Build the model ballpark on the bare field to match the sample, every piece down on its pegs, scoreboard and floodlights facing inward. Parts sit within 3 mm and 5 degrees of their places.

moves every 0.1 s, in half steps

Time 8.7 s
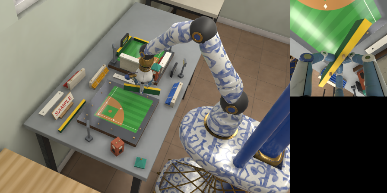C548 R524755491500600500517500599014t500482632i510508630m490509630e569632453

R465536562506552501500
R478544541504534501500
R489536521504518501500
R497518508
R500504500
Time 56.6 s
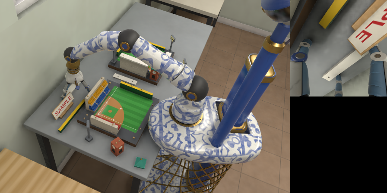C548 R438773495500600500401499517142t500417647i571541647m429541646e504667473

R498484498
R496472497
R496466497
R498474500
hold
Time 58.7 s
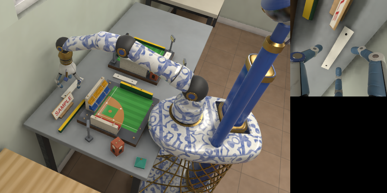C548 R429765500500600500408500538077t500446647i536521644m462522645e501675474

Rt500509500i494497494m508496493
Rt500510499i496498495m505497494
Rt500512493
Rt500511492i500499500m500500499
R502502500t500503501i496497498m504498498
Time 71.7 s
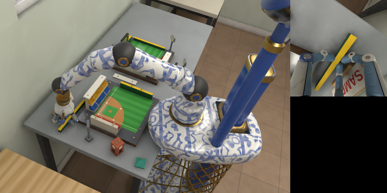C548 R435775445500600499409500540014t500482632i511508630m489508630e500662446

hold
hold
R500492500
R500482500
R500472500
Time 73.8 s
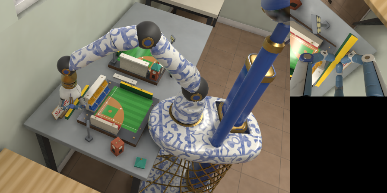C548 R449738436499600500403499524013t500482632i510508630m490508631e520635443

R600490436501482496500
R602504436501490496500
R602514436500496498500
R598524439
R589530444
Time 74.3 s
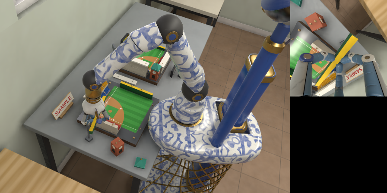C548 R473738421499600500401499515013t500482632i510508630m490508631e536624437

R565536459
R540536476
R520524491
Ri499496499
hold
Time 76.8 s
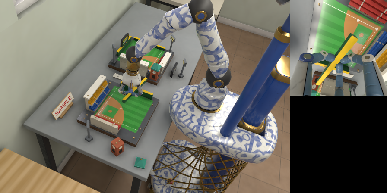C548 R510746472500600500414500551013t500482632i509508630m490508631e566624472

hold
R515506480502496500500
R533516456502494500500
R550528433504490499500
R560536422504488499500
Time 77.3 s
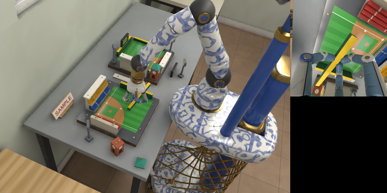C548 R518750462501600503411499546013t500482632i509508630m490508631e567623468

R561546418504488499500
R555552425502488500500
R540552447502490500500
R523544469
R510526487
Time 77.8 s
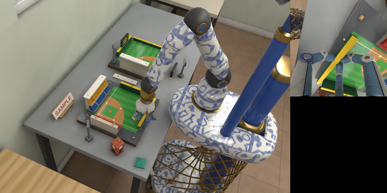C548 R528763447500600505408498539013t500482632i509508630m490508631e562626457

R503510496
hold
hold
hold
R500502500507498497500
R500508500513498494500
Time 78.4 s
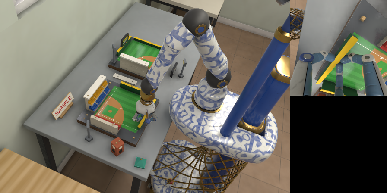C548 R528764448501600506408498538013t500482632i509508630m490508631e561627455

R498512498513498494500i498496498
R500512500
R500510500
R502510500
R500512500
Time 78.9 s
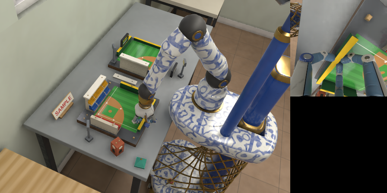C548 R528767447504599512407499537013t500482632i509508630m490508631e558630451

R500512500
R500510500
R502508500
R500508500
hold
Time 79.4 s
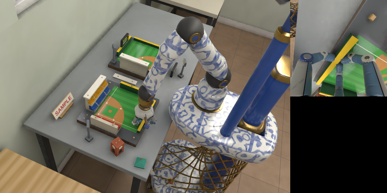C548 R528769447504599512407499537012t500482632i509508630m490508630e556632450

R500500500m501496499
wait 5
Rm500497499
R500502500t500502499i500498499m500499500
Rt500499500i501500500m499500500
Ri501501500
Rt500498500i502501500m498501500
Rt500498500i503501500m498501500
Rt500496500i504502500m496502500
Rt500495500i508503501m492503501
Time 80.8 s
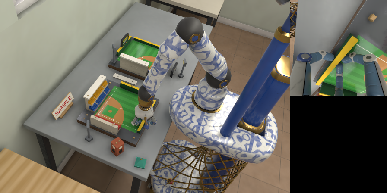C548 R528770447504599512407499537020t500478632i512510630m487510630e556632449

Rt500497500i508502502m492503502
Ri507501502m494502502
R500494500t500499501i505501502m496501502
R495472493500498500500t500494501i508504501m492503501
R486448482498494500500t500490504i512506505m488506505
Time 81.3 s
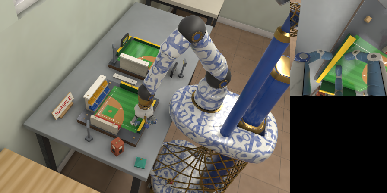C548 R528766446503599512407499536038t500472633i523513632m477513633e558630450

R472432459496488501500t500488508i513507509m487507509
R454428441494482501500t500491508
R442434425494478499500t500494505
R437444418492476499500t500495503
R434456412492474501500t500498501
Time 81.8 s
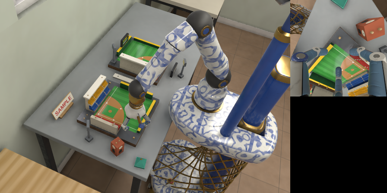C548 R515749429501600507402500519063t500460642i534520641m466520641e563626452

R432470411492474501500t500498501
R434488414492474501500t500502499
R442508425492478501500
R461528448494486501500t500501499
R478536471496492501500
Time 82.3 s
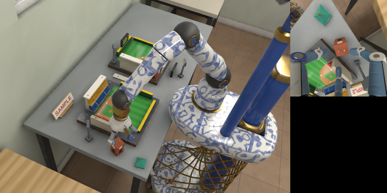C548 R501749411501600502400501502062t500461641i534520641m466520641e553635447

R492526489
hold
hold
R502500500498500500500
R500500500
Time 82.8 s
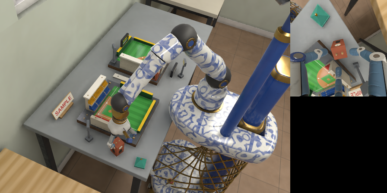C548 R500752409501600500400501500063t500461641i534520641m466520641e551637446

hold
hold
hold
R502506498
R503514496502502502500
R503520496
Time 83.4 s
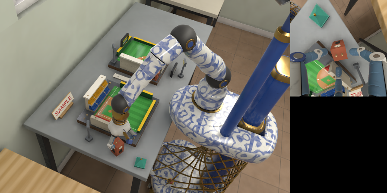C548 R500753409500600500400500500063t500461641i534520641m466520641e551638445

R502524498500502500500
R500528500
R498530500
R500528500
R500522500
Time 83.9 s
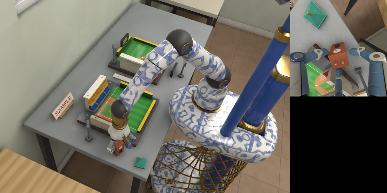C548 R500761408500600501400500501063t500461641i534520641m466520641e548641443

R502514500
R502508500
R500504500
hold
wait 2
Rt500504496i495497493m505497493
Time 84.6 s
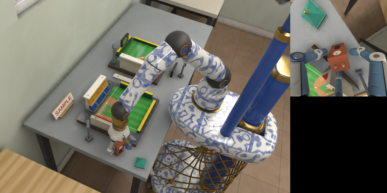C548 R501763408500600500400500501063t500461641i534520641m466520641e547642443

Rt500511491i490494491m510495491
Rt500511492i490494492m510494492
Rt500507496i501500500m499500500
Rt500501503i499499501m501499501
Rt500499505i495497500m504497500
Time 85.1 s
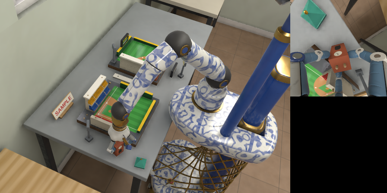C548 R501763408500600500400500501050t500468636i529517635m471517636e547642443

Rt500501503i492495497m508495497
Rt500503500i493496497
Rt500507494i493496494m508496494
Rm507496495
Rt500507495i494497496
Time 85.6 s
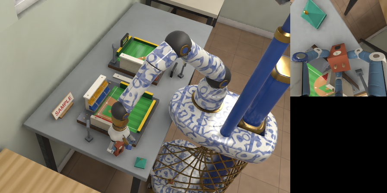C548 R501763408500600500400500501047t500466637i526515633m474516634e547642443

Rt500506497m505496497
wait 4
R500498500
hold
Ri495496498m506495497
hold
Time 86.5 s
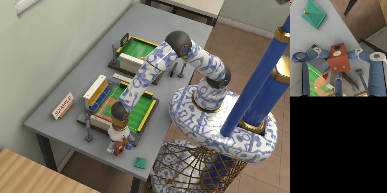C548 R501763408500600500400500501048t500466636i526515633m473515633e547642443

R500494502
R500472502
R497448504
R490420513500496500500
R479402521500494500500
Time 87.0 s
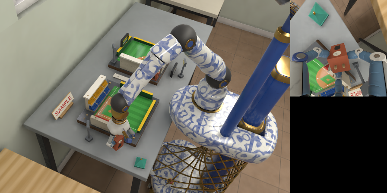C548 R499750410499600500400499499048t500466636i526515633m473515633e551637446

R465398533500490500500
R455404546500488500500t500507497i496496498m505495498
R443418558500484498500
R434432565500482498500
R425452572502480498500
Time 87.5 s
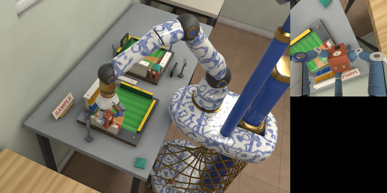C548 R485728424500600500401500486048t500466636i527515633m473515633e553633455

R422470578502480500500
R420494579500478500500
R420516579500478500500
R425544572500480500500
R436568563502482502500
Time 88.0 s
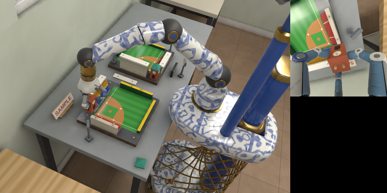C548 R464732444501600500406501467048t500466636i527515633m473515633e541644463

R453588548502488502500
R467594530500492502500
R484582516500496502500
R493560507
R500532502
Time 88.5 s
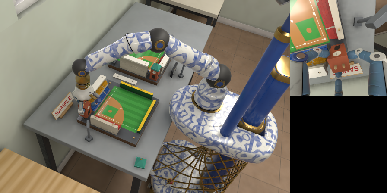C548 R458752450501600500407501462048t500466636i527515633m473515633e532657466

R500512500
hold
Ri497496499m504495498
hold
R502502498500500502500
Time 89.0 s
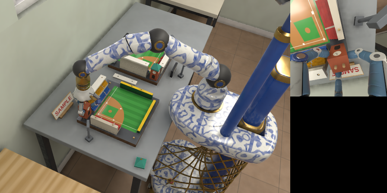C548 R458753450500600500407500462048t500466636i527515633m473515633e532658466

R505508497501500504500
R502510498
R500510498
R500510500
R500510500
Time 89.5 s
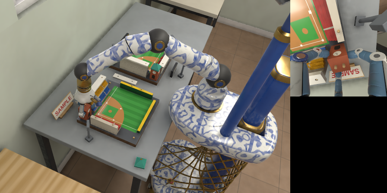C548 R459756450498600501407499462048t500466636i527515633m473515633e532658466

R500510500
R500510500
R502510500
R502510502
R500508502
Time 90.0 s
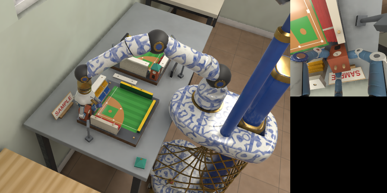C548 R459758450498600501407499462048t500466636i527515633m473515633e531659466

R500506500
R500498500
R500498500
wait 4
R500502500t500505498i497497499m503497499
Rt500501500i499499500m501499500
R500502500t500499501i501500500m499500501
Rt500499502i502501500m499501502
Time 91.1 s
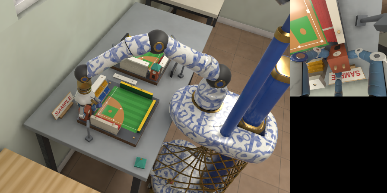C548 R459758450498600501407499462049t500465636i527515634m472515634e531659466

Rt500498503m498501503
Rt500498503i503501502m498501504
Rt500493506i507504508m495503507
Rt500496504i506504508m496502505
Rt500497502i503503505m497502503
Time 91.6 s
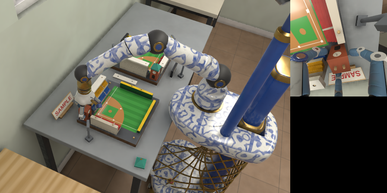C548 R459758450498600501407499462063t500459643i534519640m467519641e531659466

Rt500499500
R500494500t500503498i496499497m502499497
R500464500t500512492i492496491m507497491
R501430496500502500500t500515490i489494492m510495492
R505414480500506500500t500510492i490494494m509495494
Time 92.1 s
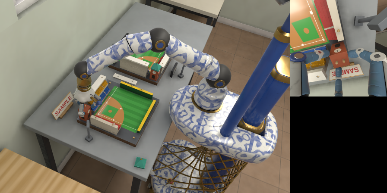C548 R458751449498600501407498463047t500469636i528516635m472516635e533656466

R510416457500510498500t500499502i501500501m502499500
R516432432498518498500t500495503i498499498m502499498
R519452412498522498500t500492503i498498499m502498499
R520476406498524498500t500501496i494497499m505497499
R519500412498522498500t500508496
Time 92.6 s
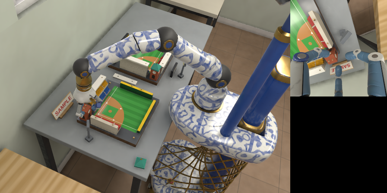C548 R463736431499600500402499478041t500466636i522513632m478513632e537650456

R513520437500516498500t500502496i499500499m501500499
R507530465500510498500t500505497i495497498m505497498
R502522484t500505499i500499500m501500500
Rt500503499i498498499m502499499
Rt500504499i496498498m504498498
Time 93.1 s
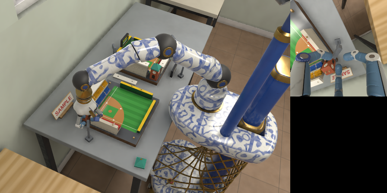C548 R464740422500600500401501486029t500475632i519511632m482511632e536653451

Rt500499501i501501501m499500501
R500502502t500502500i499499500m501499500
R500508500t500500501i502501502m498501502
R502514498500502500500t500502500i502501501m498501501
R500520498
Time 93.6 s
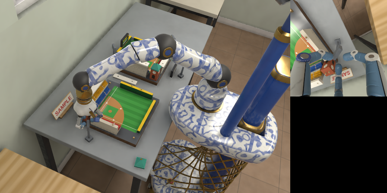C548 R465742422501600500401501487027t500476632i518510632m482510632e536653451

R500524500
R500528500
R502530500
R500528500
R500522502
